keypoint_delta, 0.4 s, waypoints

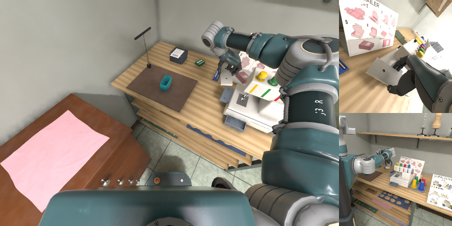R 309 413 505, 13 99 -2, 97 -14 -19, 51, tips 15 12 124, 23 78 125, 6 78 126, -10 43 56, -22 42 51. Base. Head 0 59. Camera 620, 0 86 52, 100 0 0

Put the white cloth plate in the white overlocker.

R526564488519498501481501478t501519497i499490499m500492498r500500500l500500500 B500500500
